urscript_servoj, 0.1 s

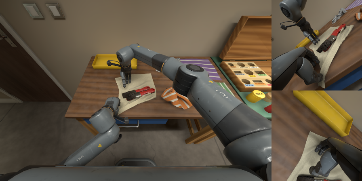R joints 77 12 -69 38 -108 76 -139, 605 76 880, -48 0 -88, 88 1 -48, 50, tips 16 13 124, 27 80 124, 6 80 125, -16 80 121. L joints -9 33 -47 135 -23 -75 56, 415 110 871, 18 0 -98, -98 -1 -18, 35, tips 17 -21 123, 26 -72 125, 6 -73 125, -15 -73 121. Torso joints 668. Base. Head 0 52. Camera 124 0 1416, 62 0 -79, 0 -100 0
servoj([1.3472, 0.2036, -1.2036, 0.6658, -1.8794, 1.3195, -2.4304]) # right
rq_move(121) # right
set_thumb([0.016, 0.013, 0.124]) # right
set_index([0.027, 0.080, 0.124]) # right
set_middle([0.006, 0.080, 0.125]) # right
set_ring([-0.016, 0.080, 0.121]) # right
servoj([-0.1642, 0.5719, -0.8166, 2.3482, -0.4061, -1.3067, 0.9704]) # left
rq_move(162) # left
set_thumb([0.017, -0.021, 0.123]) # left
set_index([0.026, -0.072, 0.125]) # left
set_middle([0.006, -0.073, 0.125]) # left
set_ring([-0.015, -0.073, 0.121]) # left
set_torso([0.668])
set_base([0.000, 0.000, 0.0000])
set_head([0.0022, 0.9074])

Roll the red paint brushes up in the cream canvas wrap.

servoj([1.3509, 0.2027, -1.2178, 0.6676, -1.9025, 1.2931, -2.4037]) # right
rq_move(111) # right
set_thumb([0.017, 0.014, 0.124]) # right
set_index([0.028, 0.088, 0.124]) # right
servoj([-0.1658, 0.5735, -0.8167, 2.3392, -0.4063, -1.2983, 0.9731]) # left
rq_move(142) # left
set_thumb([0.016, -0.014, 0.124]) # left
set_middle([0.006, -0.072, 0.125]) # left
set_ring([-0.014, -0.073, 0.121]) # left
set_base([0.000, 0.000, -0.0002])
set_head([0.0044, 0.9065])
